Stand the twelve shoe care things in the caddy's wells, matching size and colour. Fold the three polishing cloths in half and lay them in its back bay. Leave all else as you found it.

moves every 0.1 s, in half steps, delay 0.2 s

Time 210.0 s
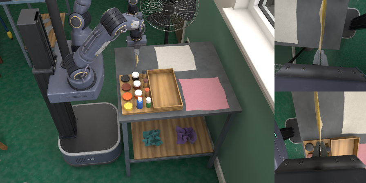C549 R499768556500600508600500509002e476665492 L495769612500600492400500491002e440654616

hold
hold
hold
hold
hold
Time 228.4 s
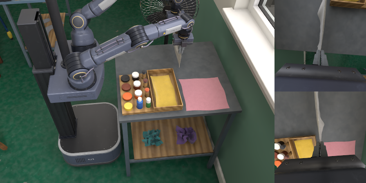C549 R565765554499600508600500509002e500697506 L561766608500600492400499491002e485686607

R492500435 L492498435
R494500435 L492498435e502498462
R494498435 L493498437e502498462
R494498435 L491498437
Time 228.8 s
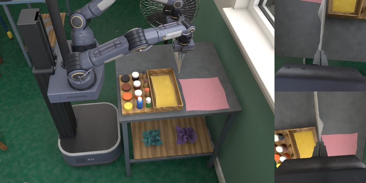C549 R564765538499600508600500509002e498691492 L559766592500600492400499491002e483683598

R494498435 L491498437
R493500437 L491500439
R493498437 L493500439
R494498435 L493498437
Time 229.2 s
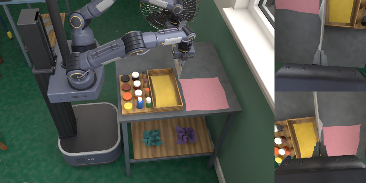C549 R563765526499600508600500509002e496688484 L558766580500600492400499491002e483682593

R494498435 L491496437
R494498435 L491498437
R494498435 L493498439
R493498437 L493498439
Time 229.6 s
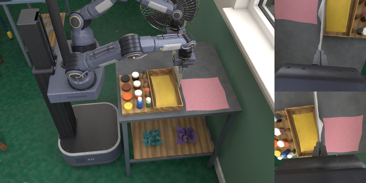C549 R562765512499600508600500509002e493686476 L556766566500600492400499491002e483682586

R493498439 L491498439
R495498443 L492500445
R494500449 L494498451
R494498463 L494498465
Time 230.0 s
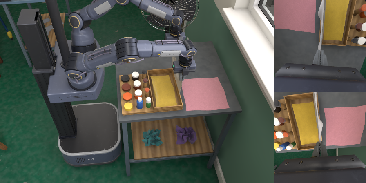C549 R560765499499600508600500509002e489684469 L555766553500600492400499491002e482684579

R495498473 L495496475
R497498488 L495498489
hold
hold
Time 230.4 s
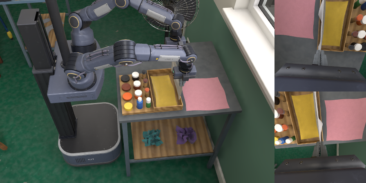C549 R559765490499600508600500509002e487684465 L554765544500600492400499491002e482685575

hold
hold
R494504501 L494504503
R490510501 L490512503
R490518501 L490520503
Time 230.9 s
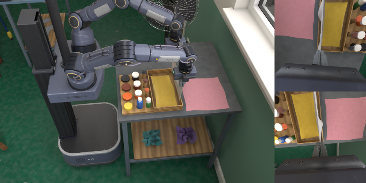C549 R560766489499600508600500509002e487684464 L554766543500600492400499491002e482685574

R492526501 L492526501
R496532502 L494534503
R496534502 L496534504e505514491
R490532501 L490532503
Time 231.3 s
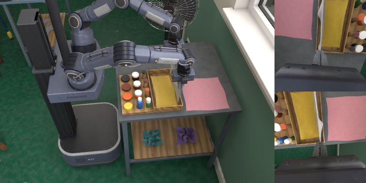C549 R558771489499600508600500509002e487684464 L552771543500600492400499491002e482686574

R482528498 L484530500
R478526497 L478528499
R476526497 L474526499
R474526499 L474524499
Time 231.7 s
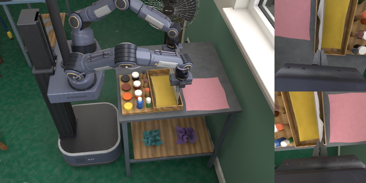C549 R556778489499600508600500509002e488686463 L550778543500600492400499491002e483687573

R472524499 L474524501
R474524499 L474524501
R472524499e495504487 L472524499
R472524497 L472524499
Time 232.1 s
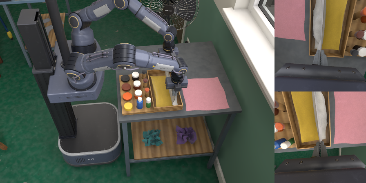C549 R551784489499600508600500509002e487686461 L545784543500600492400499491002e482685573

R472522497 L472524499
R474524499 L472524501
R474524499 L472524501
R472524499 L472524501
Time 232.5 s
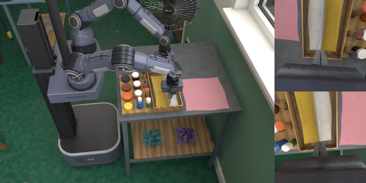C549 R545790488499600508600500509002e485686459 L539790542500600492400499491002e480684572

R472522497 L472524499
R472522497 L472524499
R472524497 L472524499
R472524499 L472524501
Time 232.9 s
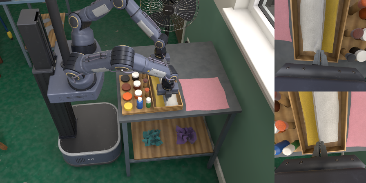C549 R540795488499600508600500509002e485686458 L534795542500600492400499491002e480684571

R472522499 L472522501
R474518499 L474518499
R476516497 L476516499
R480512498 L480512500
